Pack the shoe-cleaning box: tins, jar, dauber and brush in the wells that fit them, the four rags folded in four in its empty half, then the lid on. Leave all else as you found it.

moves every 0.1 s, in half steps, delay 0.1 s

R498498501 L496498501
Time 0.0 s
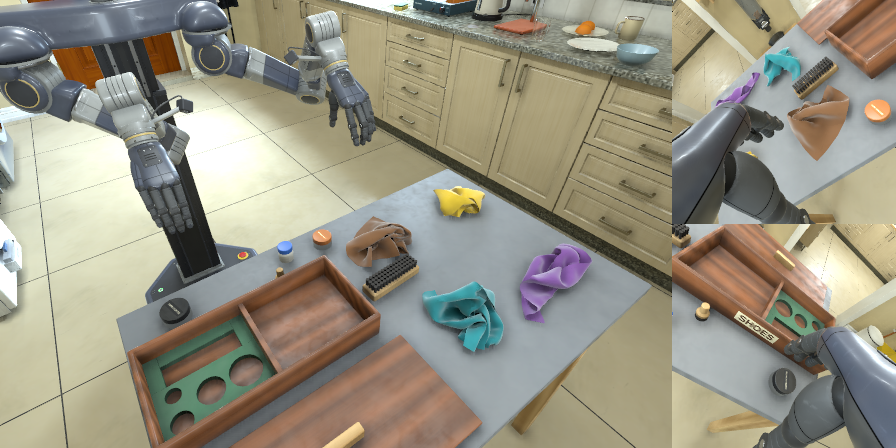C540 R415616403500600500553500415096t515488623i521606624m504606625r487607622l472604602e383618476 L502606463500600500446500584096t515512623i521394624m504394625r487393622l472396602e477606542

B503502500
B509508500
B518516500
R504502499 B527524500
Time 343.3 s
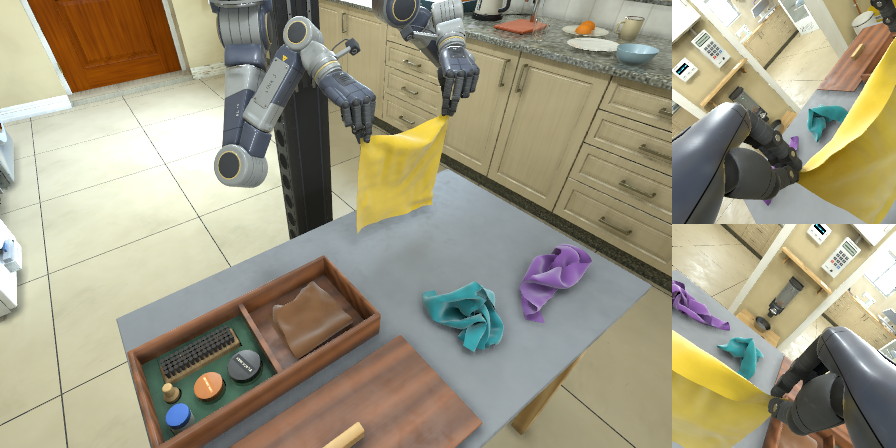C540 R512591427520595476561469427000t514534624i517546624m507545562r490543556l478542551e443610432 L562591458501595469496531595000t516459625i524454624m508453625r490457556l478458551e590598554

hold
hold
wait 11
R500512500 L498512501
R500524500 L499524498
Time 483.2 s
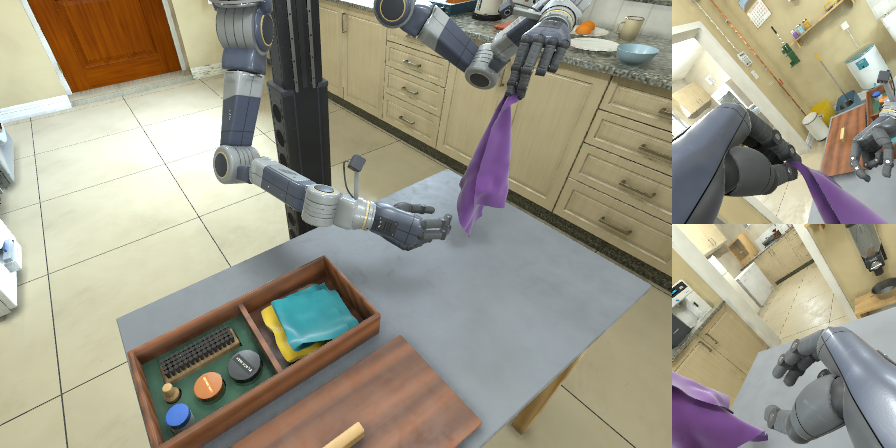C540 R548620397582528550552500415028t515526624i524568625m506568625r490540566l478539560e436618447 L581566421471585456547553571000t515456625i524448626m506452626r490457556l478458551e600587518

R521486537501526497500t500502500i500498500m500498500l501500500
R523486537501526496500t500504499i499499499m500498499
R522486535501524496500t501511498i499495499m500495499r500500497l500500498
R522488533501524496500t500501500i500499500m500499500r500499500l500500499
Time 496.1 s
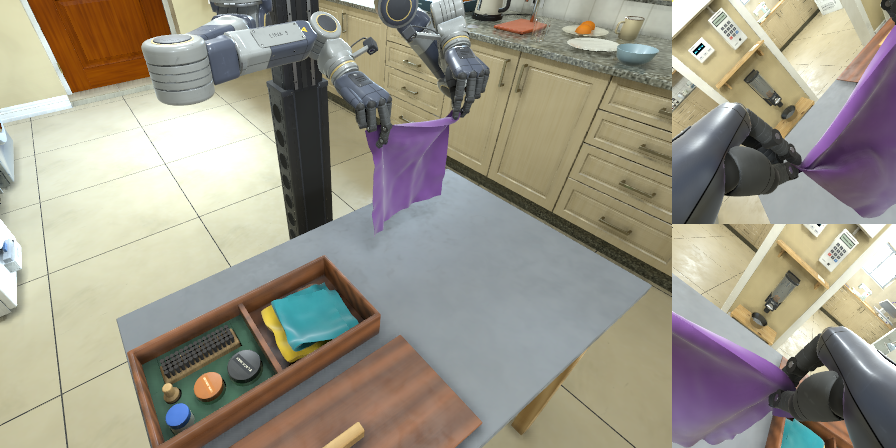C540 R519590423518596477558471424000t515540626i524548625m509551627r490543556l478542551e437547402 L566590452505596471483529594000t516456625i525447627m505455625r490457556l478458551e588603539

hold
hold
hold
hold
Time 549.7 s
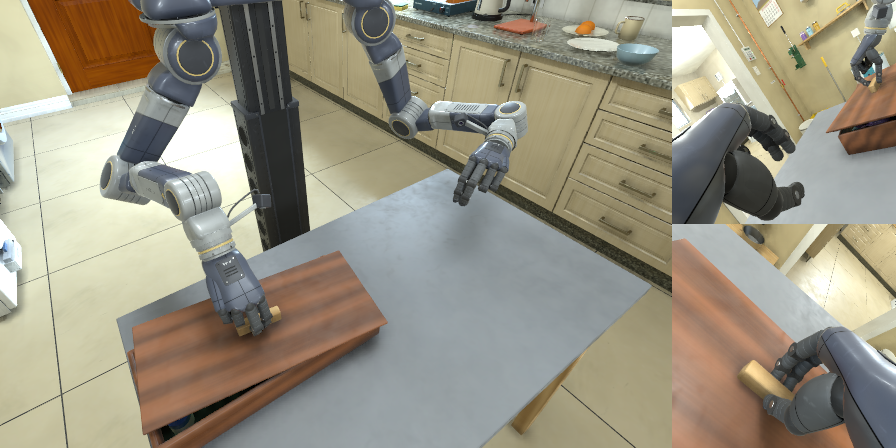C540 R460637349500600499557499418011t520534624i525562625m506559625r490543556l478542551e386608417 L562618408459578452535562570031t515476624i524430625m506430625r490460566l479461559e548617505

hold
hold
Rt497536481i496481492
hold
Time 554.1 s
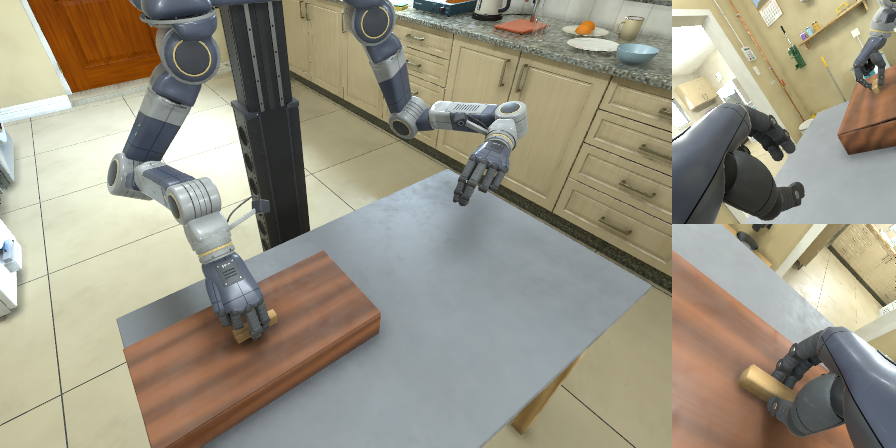C540 R459640348502600493557493418012t515534624i523561625m507561625r490543556l478542551e386610423 L562618408459577452535562570031t515476624i524430625m506430625r490460566l479461559e548617505

hold
R502498499500500500500
R502496499
R501496502
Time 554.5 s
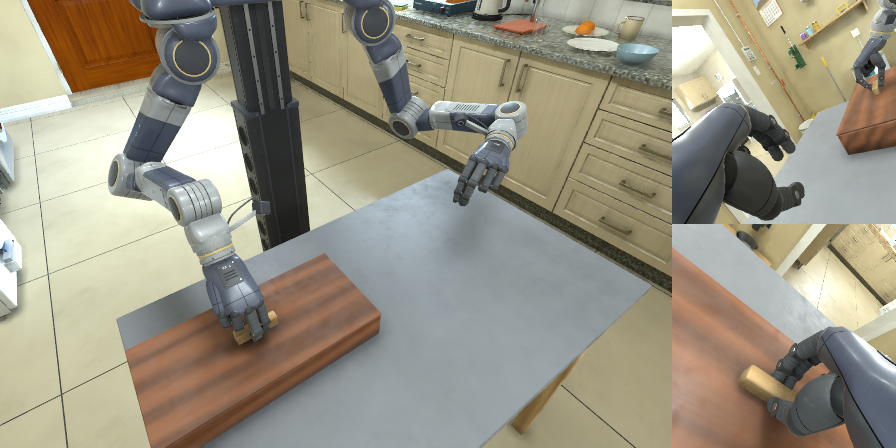C540 R459640348502600493557494418012t515534624i523561625m507560625r490543556l478542551e387610423 L562618408459578452535562570031t515476624i524430625m506430625r490460566l479461559e548617505

R501496502499500498500
R501498502
hold
hold
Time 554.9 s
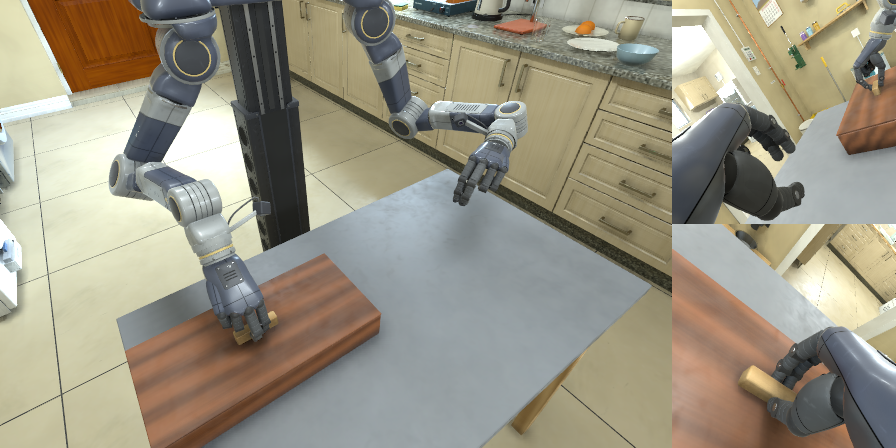C540 R459641348502600493556493417012t515534624i523561625m507561625r490543556l478542551e387610423 L562617408459578452535562570031t515476624i524430625m506430625r490460566l479461559e548617505

hold
R499498503
hold
R499498503
hold
R497498503
R497502503
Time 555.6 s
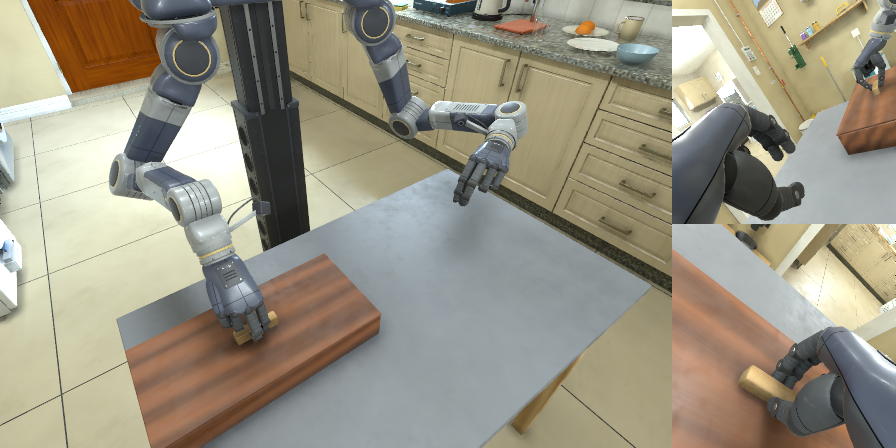C540 R459641348502600493556493418012t515534624i523561625m507561625r490543556l478542551e386610424 L562618408459578452535562570031t515476624i524430625m506430625r490460566l479461559e548617505

R499504503
R499506503
R499508503
R499510503
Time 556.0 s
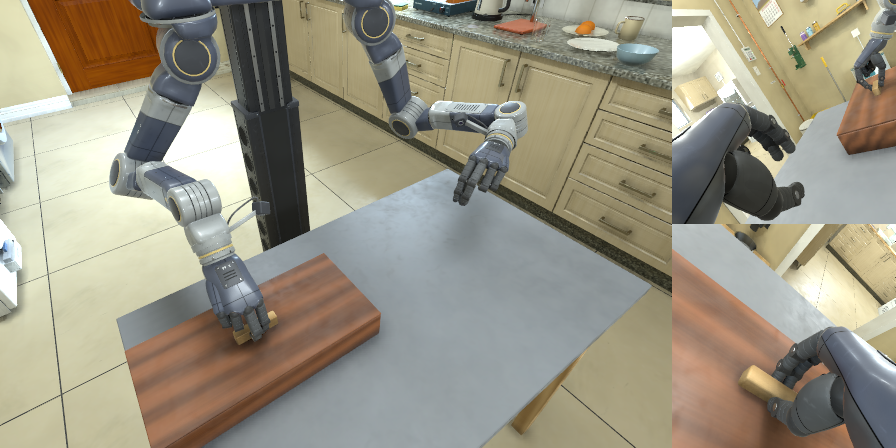C540 R459641348503600493556492418012t515534624i523561625m507561625r490543556l478542551e386610424 L562617408459577452535562570031t515476624i524430625m506430625r490460566l479461559e548617505

R499512503
R499514503
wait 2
R499506503
R499500503
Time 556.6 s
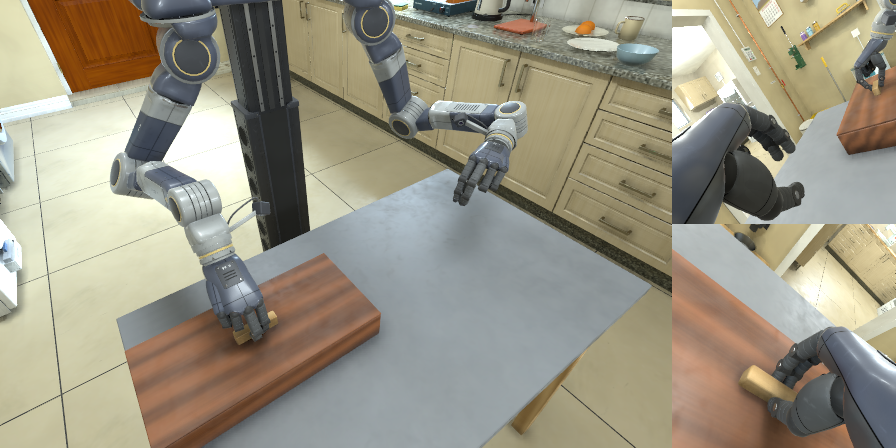C540 R459641348502600493556492418012t515534624i523561625m507561625r490543556l478542551e387610424 L562618408459577452535562570031t515476624i524430625m506430625r490460566l479461559e548617505

R499498503
hold
Rt500535482
hold
R499502503t499527488i498486495m498485493
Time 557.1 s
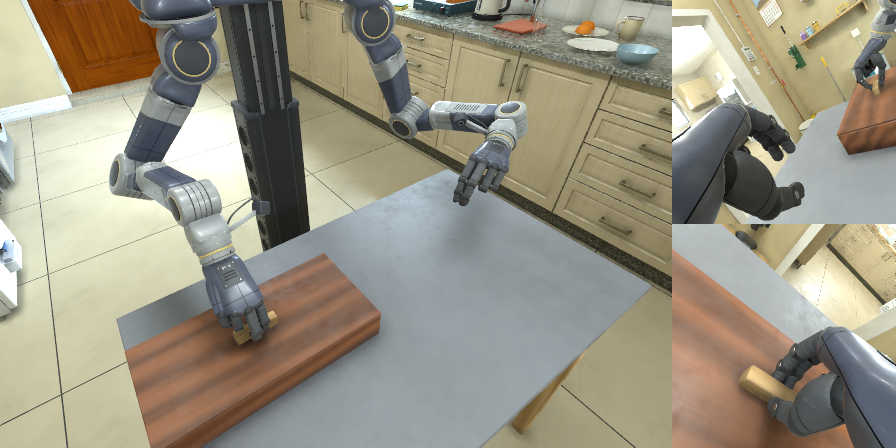C540 R459641348502600493556493418012t515534624i523561625m507561625r490543556l478542551e386610424 L562618408459577452535562570031t515476624i524430625m506430625r490460566l479461559e548617505

Rt499510497i499495498m499495498
Rt500499500i500501500m501501500
Rt500498500i500502500m501502500
Rt500497500i500503500m501503500
Rt500496500i500504500m500503500
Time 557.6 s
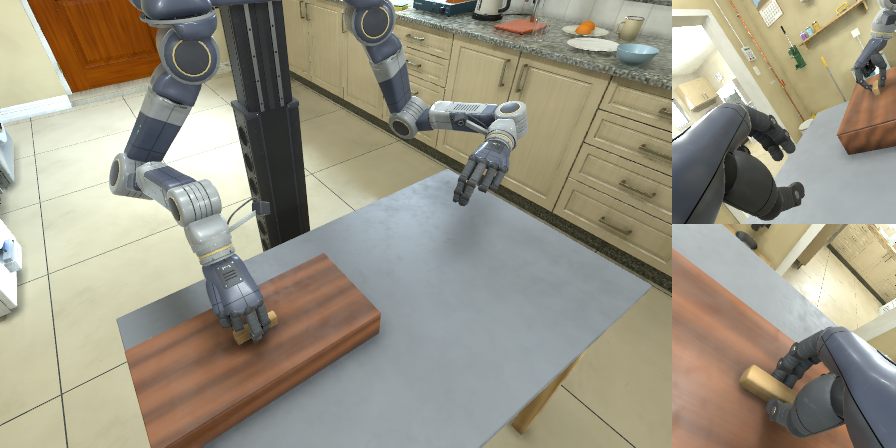C540 R459641349502600493556493418017t515532624i523563625m507563626r490543556l478542551e386610424 L562618408459577452535562570031t515476624i524430625m506430625r490460566l479461559e548617505

Rt500488500i500512500m500511500r500498503l500498504
Rt500487500i500512500m500512500r500499503l500499503
Ri500507500r500498506l501498506
Rm499503500r500499504l501500503
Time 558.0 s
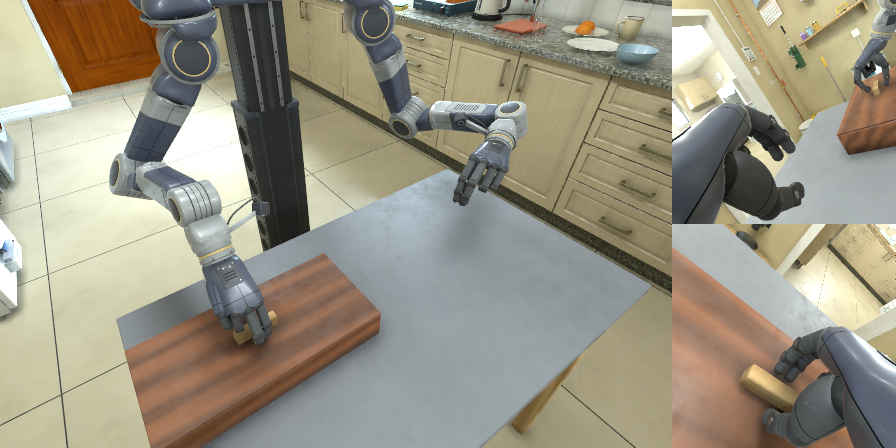C540 R459641349502600493556493418042t515519624i523576625m507576626r490541560l478540555e386610424 L562618408459577452535562570031t515476624i524430625m506430625r490460566l479461559e548617505

Rl500500503
Ri500501500r500500502l500500502
Rr500500502
Rr500500502
Rr500500502l501500501
hold
Rl500499501
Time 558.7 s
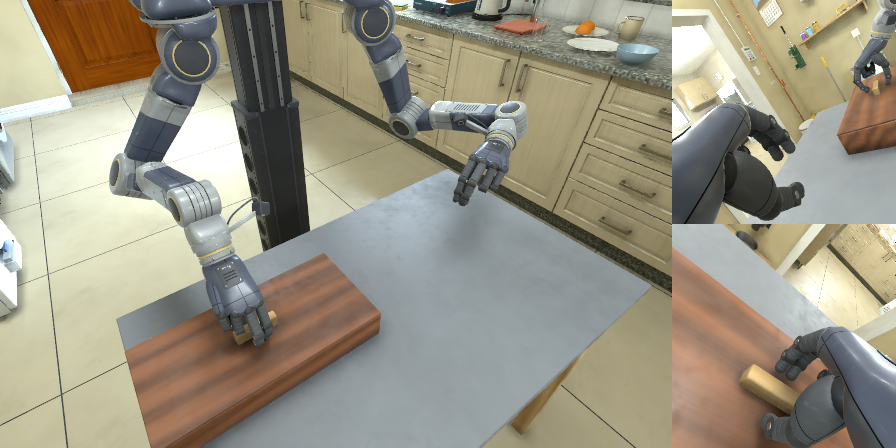C540 R459641349502600493556493418045t515517624i523577625m506576626r490541566l479540559e386610424 L562618408459577452535562570031t515476624i524430625m506430625r490460566l479461559e548617505

R498498501t500496500i500504500m500505499 L499498503t500504500i500496500m500496500
R498486501t500487500i500513500m500513499 L498496507t500513500i500487500m500487500
R499476503m500512500 L496494512t500519500i500481500m500481500
R499470503 L494494513m500486500
R497470503 L494494513
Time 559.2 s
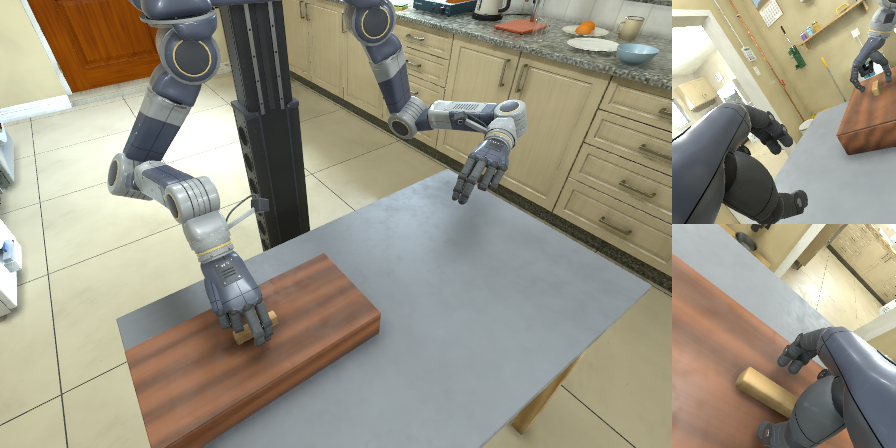C540 R459638349502600493556493418068t515506624i523588625m506588625r490541566l478539560e386610422 L562617409459577452535562570062t515491625i524414626m506414625r490460566l479461559e547617505

R496470506 L494494513
R494468506 L496494512
R486464509497500497500e484490501 L496494512
R479462513494500496500e480490517 L496492512
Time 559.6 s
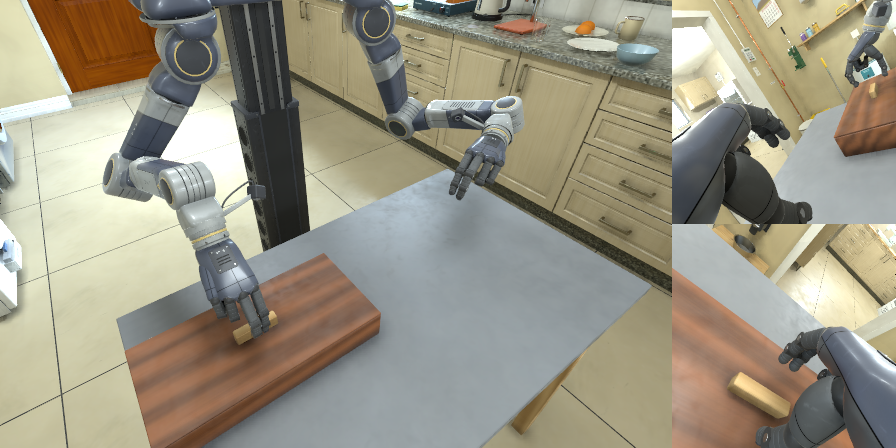C540 R458631349502600493556493418070t515504624i523589625m506589625r490541566l478539560e385608421 L561616411459577452535562570070t515495624i524411625m506411625r490460566l479461559e546618506

R472460518492500494500e482490527 L494492513
R472460518494500494500 L494494513
R476466517496500495500 L495494510
R480472511494500496500e473478513 L499496509
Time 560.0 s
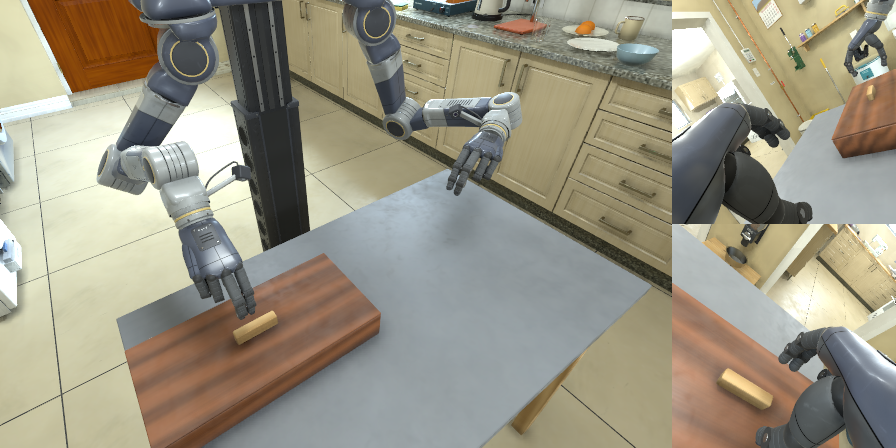C540 R453623352507599488556486418070t515504624i523589625m506589625r490541566l478539560e380606426 L560614414459578452535562570070t515495624i524411625m506411625r490460566l479461559e544618507

R484476508494500496500e429424490 L498496507
R482476510497500497500e398366473 L496496508
R479474513497500497500e404336471 L494496508
R480472515496500495500e429328478 L495496510
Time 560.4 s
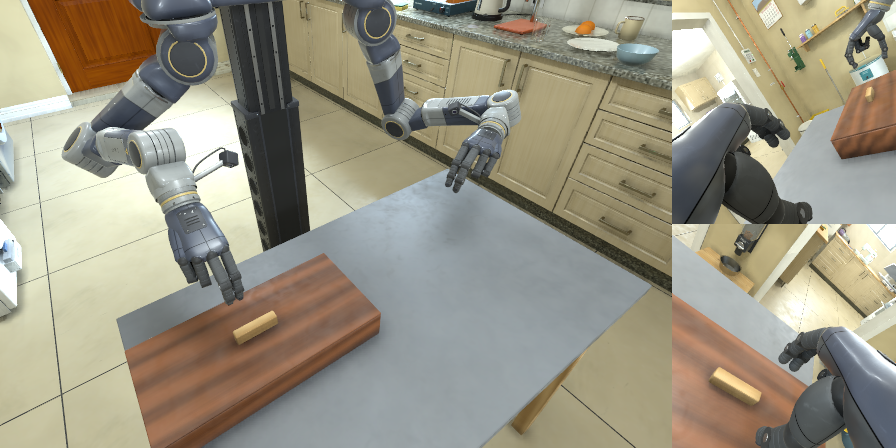C540 R449616354509598484555482419070t515504624i523589625m506589625r490541566l478539560e361581424 L560614415459577452535562570070t515495624i524411625m506411625r490460566l479461559e543619507

R486478513498500494500e457368491 L498494511
R494488506e486438496 L498494511
Re497486499 L499496509
R498500501 L497498505
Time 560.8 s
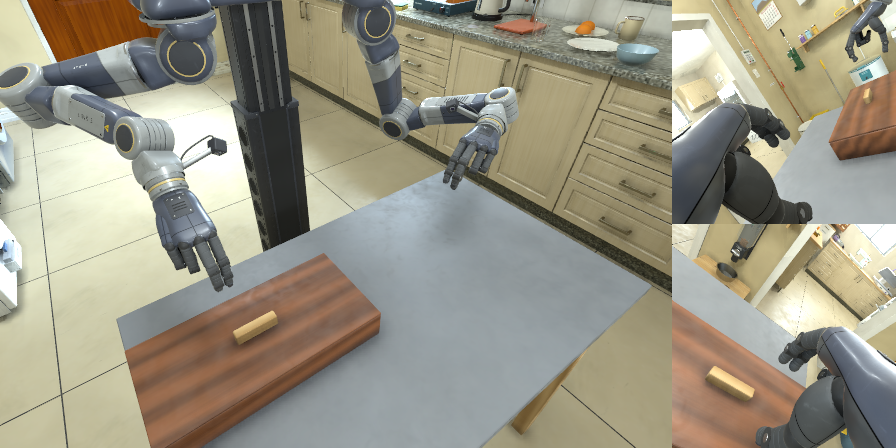C540 R447613356512598483555479419070t515504624i523589625m506589625r490541566l478539560e356563422 L559613417459577452535562570070t515495624i524411625m506411625r490460566l479461559e541619507

hold
hold
hold
hold
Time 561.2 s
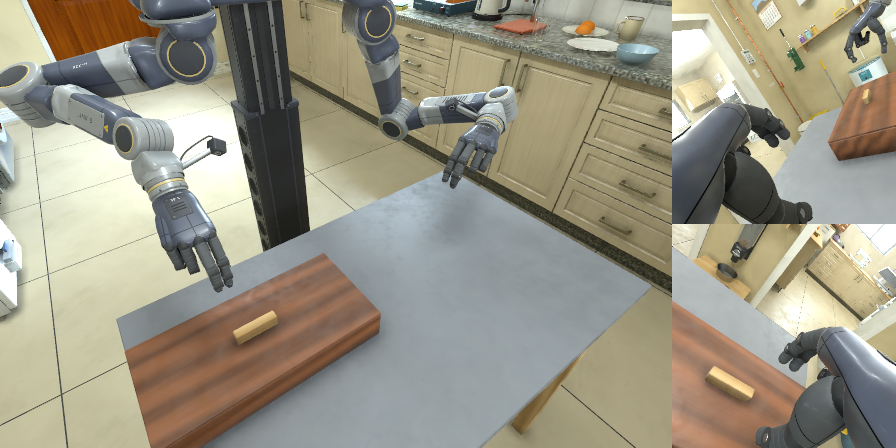C540 R446613356512598483555479419070t515504624i523589625m506589625r490541566l478539560e356563423 L559613417459578452535562570070t515495624i524411625m506411625r490460566l479461559e541619507

hold
L501498502
hold
hold
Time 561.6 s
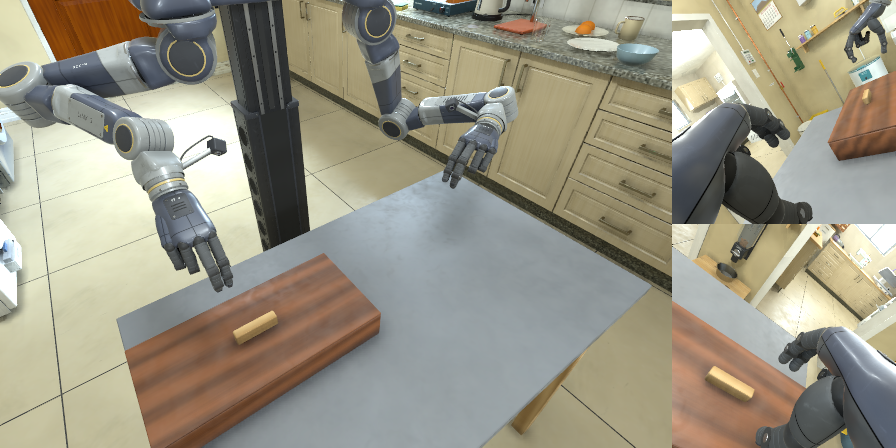C540 R446613356512598483555479419070t515504624i523589625m506589625r490541566l478539560e356563423 L559612417459578452535562570070t515495624i524411625m506411625r490460566l479461559e541619507

hold
hold
hold
hold
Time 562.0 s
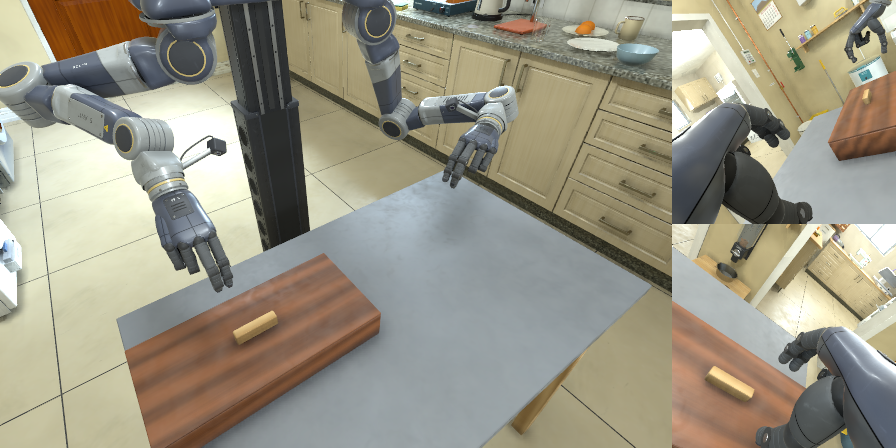C540 R446613356512598483555479419070t515504624i523589625m506589625r490541566l478539560e356563423 L559612417459578452535562570070t515495624i524411625m506411625r490460566l479461559e541619507

done
